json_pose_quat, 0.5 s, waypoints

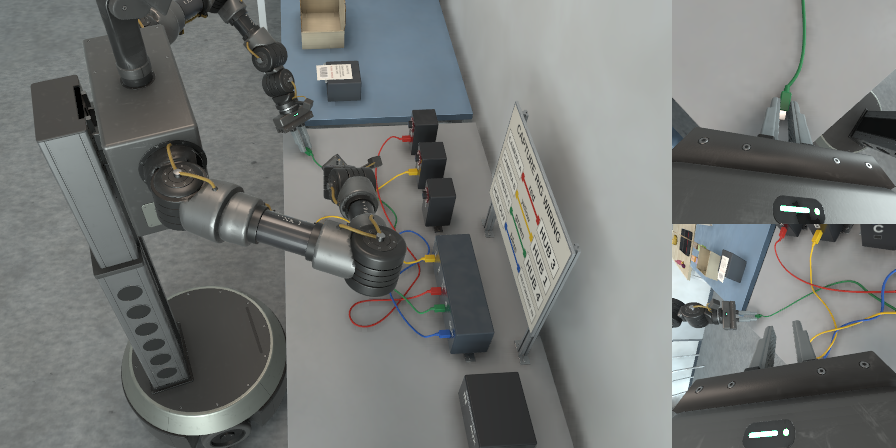R 476 -86 996, 36 65 -67, 43 -75 -50, 25. L 464 241 801, 20 -49 -85, -92 -38 0, 13. Base. Camera 68 -1086 2139, 22 59 -78, 94 -35 0
{"right": {"position": [0.476, -0.086, 0.996], "rotation": [0.320, -0.900, -0.149, -0.255], "gripper": 0.025}, "left": {"position": [0.464, 0.241, 0.801], "rotation": [0.154, 0.800, -0.533, 0.228], "gripper": 0.013}, "base": [0.000, 0.000, 0.000]}

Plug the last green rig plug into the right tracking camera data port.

{"right": {"position": [0.500, -0.047, 0.956]}, "left": {"position": [0.471, 0.223, 0.841], "rotation": [0.155, 0.760, -0.574, 0.264], "gripper": 0.000}}
